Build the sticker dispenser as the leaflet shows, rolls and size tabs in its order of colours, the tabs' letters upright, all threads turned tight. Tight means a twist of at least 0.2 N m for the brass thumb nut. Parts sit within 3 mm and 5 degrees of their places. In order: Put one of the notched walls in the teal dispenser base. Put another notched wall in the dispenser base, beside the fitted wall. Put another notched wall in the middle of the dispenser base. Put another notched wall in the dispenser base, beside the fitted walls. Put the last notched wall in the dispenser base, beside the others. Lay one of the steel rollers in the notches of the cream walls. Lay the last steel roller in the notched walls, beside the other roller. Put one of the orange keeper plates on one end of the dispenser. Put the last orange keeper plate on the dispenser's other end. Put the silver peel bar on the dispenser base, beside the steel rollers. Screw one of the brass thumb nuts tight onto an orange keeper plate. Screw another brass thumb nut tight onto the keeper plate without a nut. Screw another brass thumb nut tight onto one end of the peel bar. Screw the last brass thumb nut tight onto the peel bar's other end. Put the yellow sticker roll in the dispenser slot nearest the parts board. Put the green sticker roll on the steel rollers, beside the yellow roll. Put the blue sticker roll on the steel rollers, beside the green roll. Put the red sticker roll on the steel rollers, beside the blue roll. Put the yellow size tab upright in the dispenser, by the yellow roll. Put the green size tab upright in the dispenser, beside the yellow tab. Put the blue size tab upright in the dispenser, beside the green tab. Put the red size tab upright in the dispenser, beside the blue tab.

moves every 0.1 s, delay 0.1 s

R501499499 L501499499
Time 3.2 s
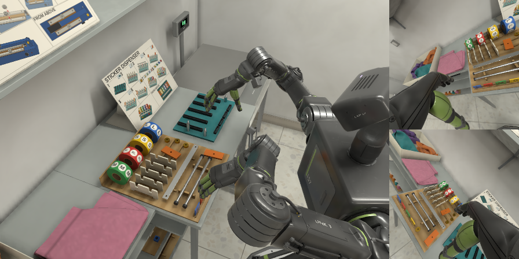C543 R526679471500600499400500501096t515488623i521606624m504606625r487607622l472604602e595675514 L521699398500600500600500499096t515512623i521394624m504394625r487393622l472396602e530624327

B502497496
B506488487
B511476475
B516464464
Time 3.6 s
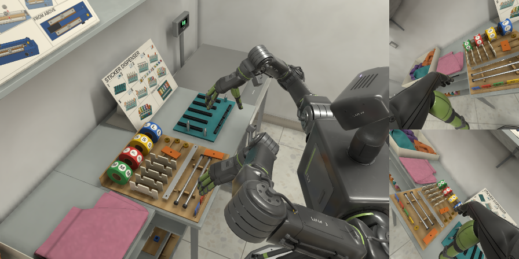C543 R528678481500600500400500506096t515488623i521606624m504606625r487607622l472604602e598675519 L519699408500600501600500494096t515512623i521394624m504394625r487393622l472396602e525624335

B520456456
B521452451
B522450448
B521452450
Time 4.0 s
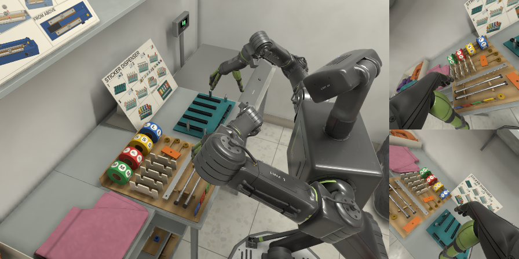C543 R534679513500600499402501520096t515488623i521606624m504606625r487607622l472604602e610675540 L515699441501600500598499481096t515512623i521394624m504394625r487393622l472396602e511624370

B519457456
B516465463
B511475474
B506486486
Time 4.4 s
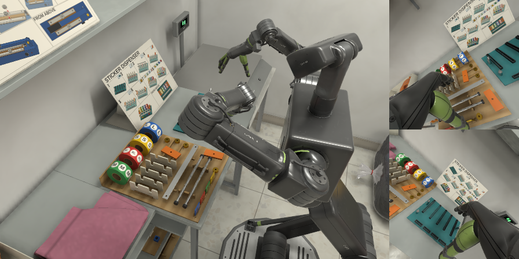C543 R543679537500600499405500531096t515488623i521606624m504606625r487607622l472604602e622674556 L517699468500600500595499470096t515512623i521394624m504394625r487393622l472396602e503624396

hold
hold
hold
hold
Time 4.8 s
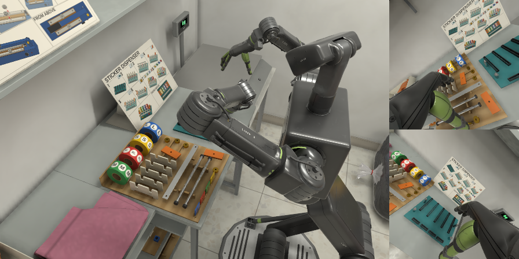C543 R544679536500600500405500531096t515488623i521606624m504606625r487607622l472604602e623674557 L517699468500600500595500469096t515512623i521394624m504394625r487393622l472396602e503624398

hold
hold
hold
hold
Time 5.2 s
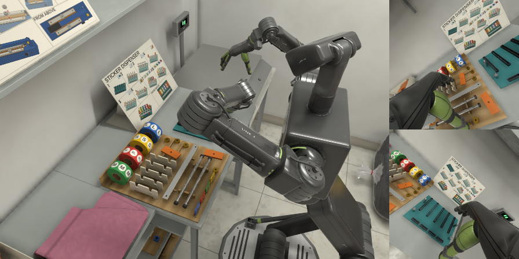C543 R544679538500600499405500531096t515488623i521606624m504606625r487607622l472604602e623675556 L517699469500600500595500469096t515512623i521394624m504394625r487393622l472396602e503624399

R500499498 L501499498
R501504499e500508500 L501504499e501505502
R501512499e500516500 L501513500e501514502
R501519499e500522500 L500520499e500521501
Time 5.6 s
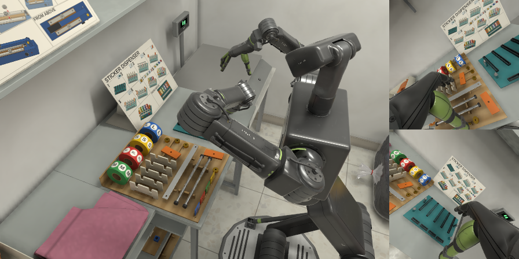C543 R544682538500600499405500531096t515488623i521606624m504606625r487607622l472604602e622678556 L517702469500600500595500469096t515512623i521394624m504394625r487393622l472396602e503627399

R500523499e500526499 L500523499e500523502
R500523498e500526499 L500523498e500522502
R500520498e500523499 L501520498e500521502
R500513499e500516501 L501514499e501517500
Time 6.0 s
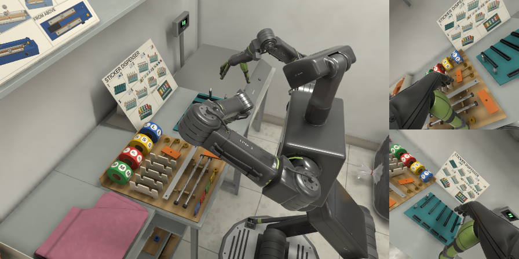C543 R544693537500600499405500531096t515488623i521606624m504606625r487607622l472604602e622688556 L517713469500600500595500469096t515512623i521394624m504394625r487393622l472396602e503637399

R500505499e500508501 Le502509500
hold
hold
hold
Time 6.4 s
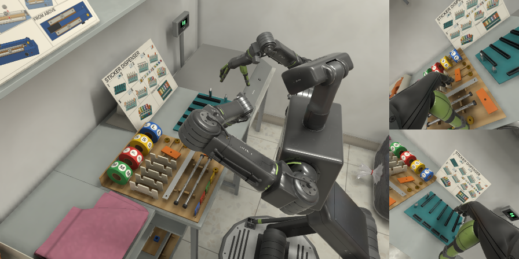C543 R544694538500600499405500531096t515488623i521606624m504606625r487607622l472604602e622690557 L517714469500600500595500469096t515512623i521394624m504394625r487393622l472396602e503639399

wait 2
Rr500499500
Ri501500500m501500500r500480501l501492504
Ri502500500m502500500r501448487l503463506
Ri502500500r502437457l507439486
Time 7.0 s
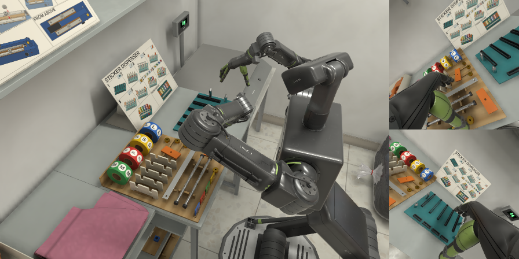C543 R544694538500600499405500531096t515488623i522605624m504606625r487594623l472599605e622690557 L517714469500600500595500469096t515512623i521394624m504394625r487393622l472396602e503639399

Rr502458447l506447460
Rr502486461l505474456
Rr501499487
Rr500500498
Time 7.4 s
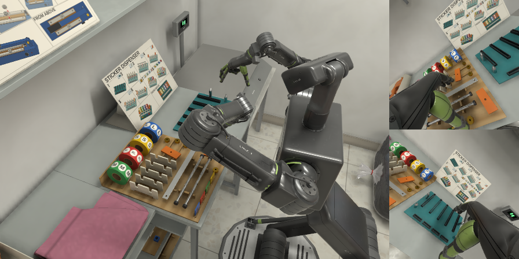C543 R544694538500600499405500531096t515488623i523606624m506606625r490540569l479538567e622690557 L517714469500600500595500469096t515512623i521394624m504394625r487393622l472396602e503639399

Rr500500498 L499499497
Rl500500498 L494497489
L488495479
Rr500500498l500500498 L482492468
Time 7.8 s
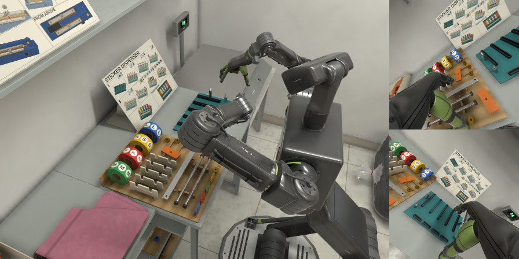C543 R544694538500600499405500531096t515488623i523606624m506606625r490540567l479539562e622690557 L515713466500600500595500469096t515512623i521394624m504394625r487393622l472396602e502638393

Rr500501499l500500498 L477490461
L475489458
R501499499 L475490457
L475490457
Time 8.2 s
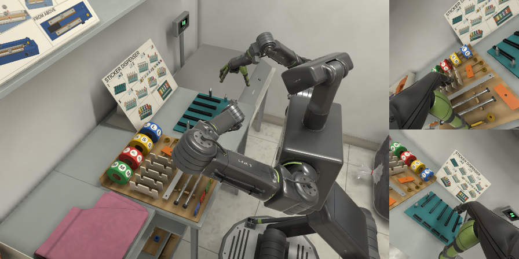C543 R544694537500600499405500531096t515488623i523606624m506606625r490540566l479539560e622690556 L503709447500600501595500469096t515512623i521394624m504394625r487393622l472396602e500639369

L475489457
L477489456e514507444
L480490455e518509446
L482490454e521514447
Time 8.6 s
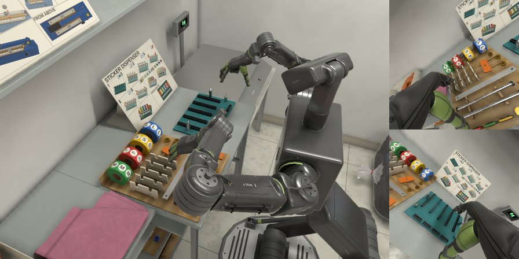C543 R544694537500600499405500531096t515488623i523606624m506606625r490540566l479539560e622690556 L494705430500600501595500469096t515512623i521394624m504394625r487393622l472396602e505643344

L484491452e524518448
L486491452e527521451
L489491452e530524455
L492492451499500499500e533526458
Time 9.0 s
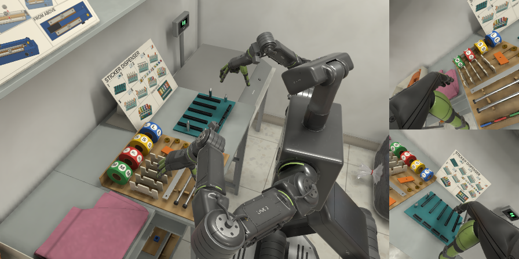C543 R544694537500600499405500531096t515488623i523606624m506606625r490540566l479539560e622691556 L486701409500600501595500469096t515512623i521394624m504394625r487393622l472396602e518652321

L494492451
L496492451
L499492450500500500500
L502493450
